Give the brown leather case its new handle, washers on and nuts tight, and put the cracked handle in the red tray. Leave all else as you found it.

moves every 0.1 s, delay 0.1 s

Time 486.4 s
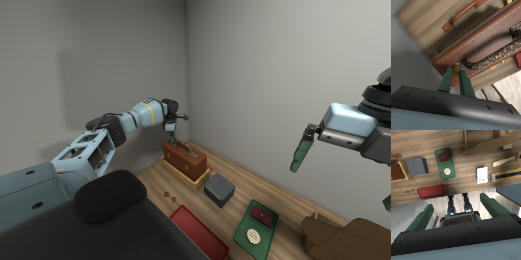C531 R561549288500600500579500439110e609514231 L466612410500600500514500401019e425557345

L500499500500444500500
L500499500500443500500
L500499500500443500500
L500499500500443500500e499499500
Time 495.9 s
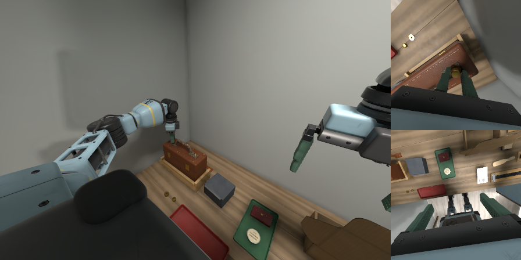C531 R561549288500600500579500439110e609514231 L466612411500600500506500600026e426559345

L500500500500557500500
L500499500500556500500
L500500500500556500500
L500501500500556501500
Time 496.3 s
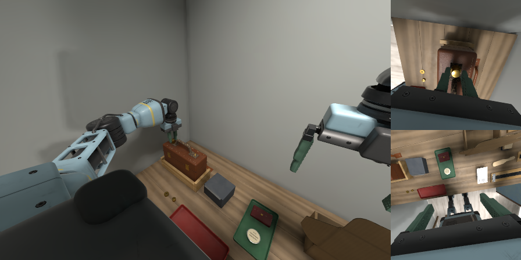C531 R561549288500600500579500439110e609514231 L466612411500600500585500552026e425558345

L500501500500557501500e500497500
L500500500500557500500
L500499500500557500500
L500500500500557500500
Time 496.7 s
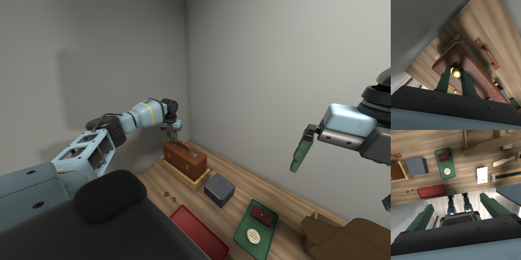C531 R561549288500600500579500439110e609514231 L466612410500600500595500470026e425557345

L500500500500557500500
L500500500500557501500e501497501
L500500500500556501500
L501500500500556500500
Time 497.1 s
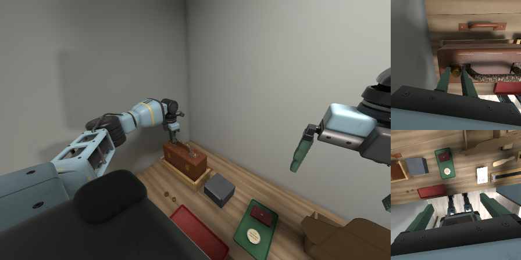C531 R561549288500600500579500439110e609514231 L466612410500600500549501413026e425557345

L500501500499557500500
L500500500500557501500
L500500500500557500500e500497500
L500500500500557500500
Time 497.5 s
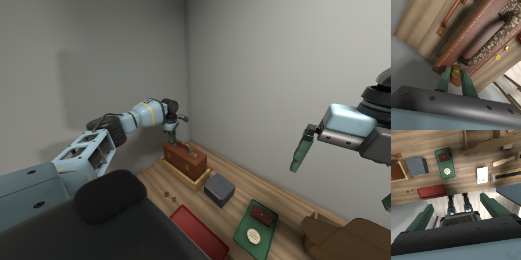C531 R561549288500600500579500439110e609514231 L466612410500600500457500410026e426557345

L500499501500557500500
L500501500500557500500
L500500500500556500500
L500500500500556501500e499497500
